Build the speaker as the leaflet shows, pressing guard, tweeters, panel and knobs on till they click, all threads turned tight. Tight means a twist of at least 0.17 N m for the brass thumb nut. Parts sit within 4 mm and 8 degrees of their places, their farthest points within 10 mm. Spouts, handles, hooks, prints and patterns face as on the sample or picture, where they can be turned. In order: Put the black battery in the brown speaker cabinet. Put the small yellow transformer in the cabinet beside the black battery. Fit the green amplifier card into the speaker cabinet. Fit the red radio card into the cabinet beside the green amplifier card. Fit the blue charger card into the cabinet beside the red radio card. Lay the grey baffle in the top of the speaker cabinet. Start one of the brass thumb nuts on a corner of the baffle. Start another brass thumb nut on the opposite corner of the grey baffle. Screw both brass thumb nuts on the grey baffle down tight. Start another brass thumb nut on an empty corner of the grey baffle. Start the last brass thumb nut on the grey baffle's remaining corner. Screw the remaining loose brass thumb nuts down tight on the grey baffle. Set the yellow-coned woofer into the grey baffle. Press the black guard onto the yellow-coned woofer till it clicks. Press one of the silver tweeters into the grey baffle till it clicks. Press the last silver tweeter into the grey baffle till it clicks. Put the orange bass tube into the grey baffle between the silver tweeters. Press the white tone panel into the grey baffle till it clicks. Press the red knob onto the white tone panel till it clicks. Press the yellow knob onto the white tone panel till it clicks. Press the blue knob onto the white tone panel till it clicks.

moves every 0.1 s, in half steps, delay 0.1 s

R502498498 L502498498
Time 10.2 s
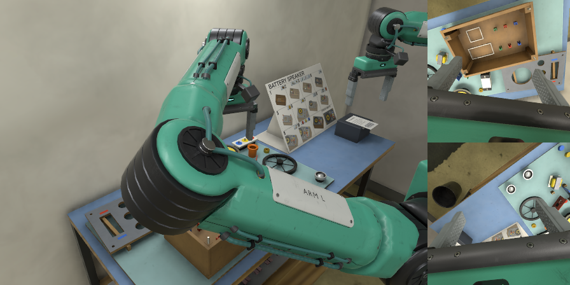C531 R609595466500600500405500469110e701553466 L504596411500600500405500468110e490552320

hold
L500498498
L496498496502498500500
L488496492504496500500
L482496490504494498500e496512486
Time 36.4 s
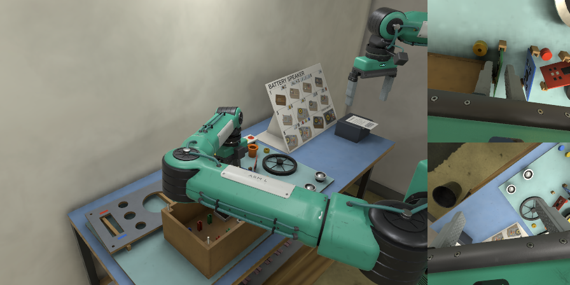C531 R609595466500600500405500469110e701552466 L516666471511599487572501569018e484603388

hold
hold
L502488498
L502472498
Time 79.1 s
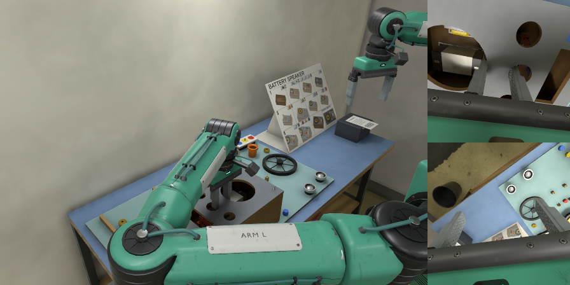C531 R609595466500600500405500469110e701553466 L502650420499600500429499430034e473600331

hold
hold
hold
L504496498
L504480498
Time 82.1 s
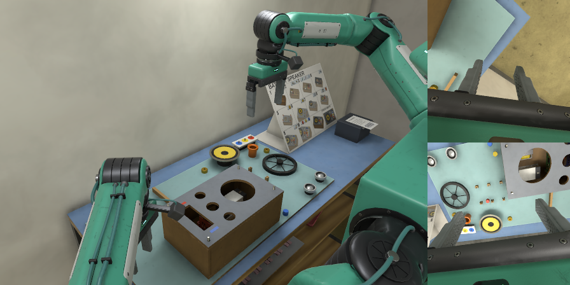C531 R533595454500600500428500430110e616552494 L458641365499600500467499406050e471598273

hold
hold
hold
L496504514500496500493
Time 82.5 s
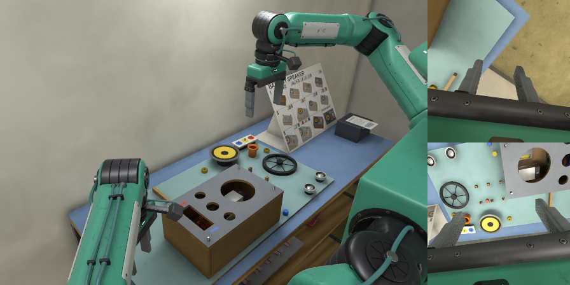C531 R533595453500600500428500430110e616553494 L458641364499600500467499406050e471598273

L488510530500492500500
L478520552500486500500
L470530572500480500500
L461534584500478502500
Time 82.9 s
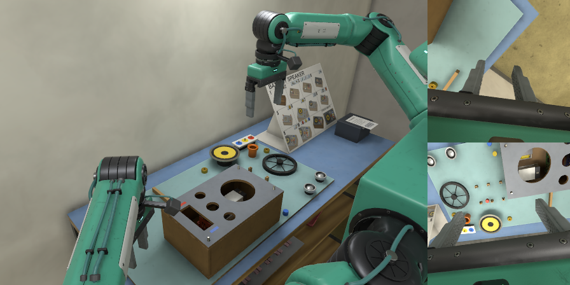C531 R533595453500600500428500430110e616552494 L454644373500600500475500403043e465597283

L461534586500478502500
L461534586500476502500e469492588
L461536588502476502500
L459534590502476502500
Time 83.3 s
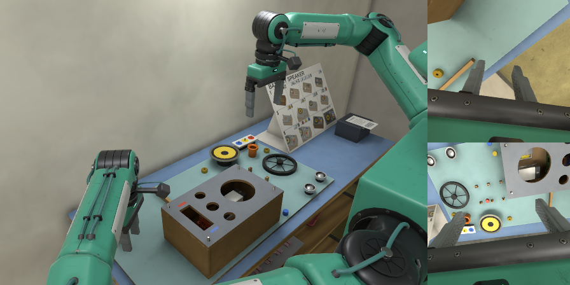C531 R533596453500600500428500430110e616553494 L445653391499600499491499400043e459596301

L459534590502476500500
L459534588500476502500
L459534588500476502500
L461534586502476502500e495510596
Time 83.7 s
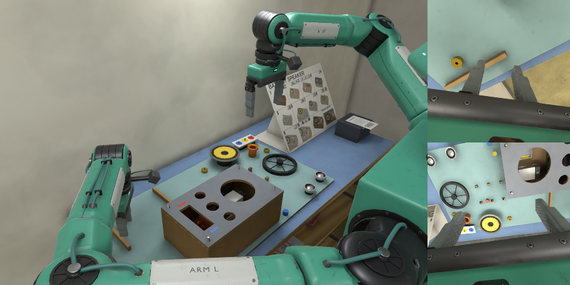C531 R533595453500600500428500430110e616553494 L437660410499600499509499400043e455599321

L465532580502478502500
L474522560500484502500
L484514540500488502500
L492504518
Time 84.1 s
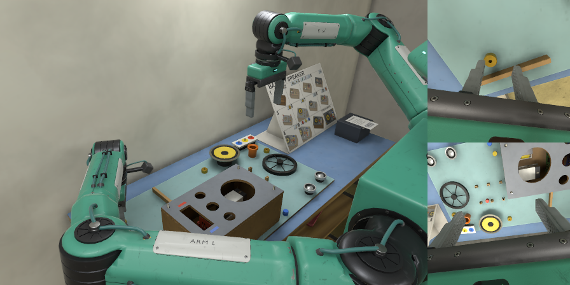C531 R533595454500600500428500430110e616553494 L430667425500600499523499403043e456601336

hold
L502496500502500500500
hold
L502500500
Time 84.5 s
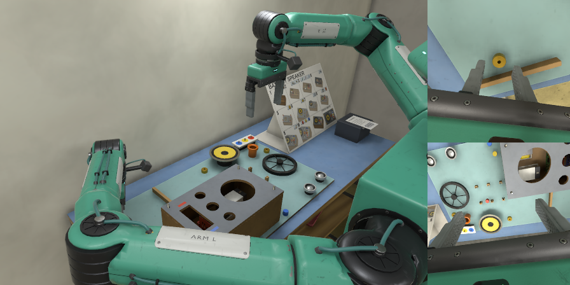C531 R533595453500600500428500430110e616553494 L429667426499600500525500403043e456601337

L502514498
L500528496
L502536498
L502534500
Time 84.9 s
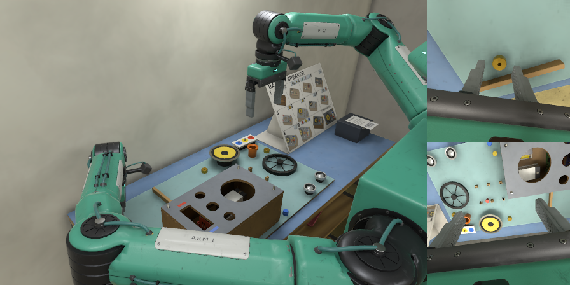C531 R533595453500600500428500430110e616553494 L429672426499600500524500403043e456604337

L502522500
L502508498
hold
hold
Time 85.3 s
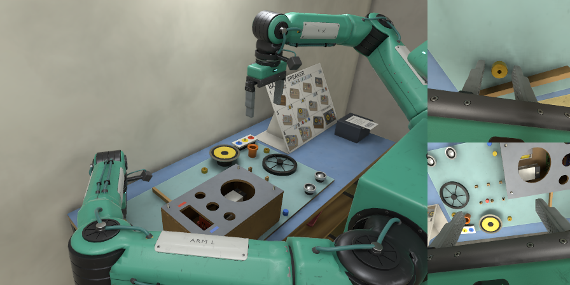C531 R533595453500600500428500430110e616553494 L429676426499600500524500403043e456605337

L502496500500500500460
L502496500500500500460
L502498500500500500462
hold
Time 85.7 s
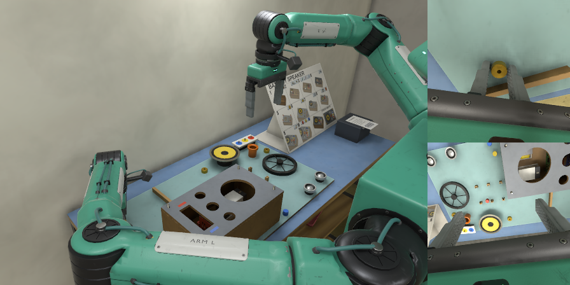C531 R533595453500600500428500430110e616553494 L429676426499600500524500403023e456605337

R502500500500500500460 L502494500
R494510506500504500460 L502480500
R486522516500510500460 L504460498
R472542528500518500467 L514434492500494500500e500466488
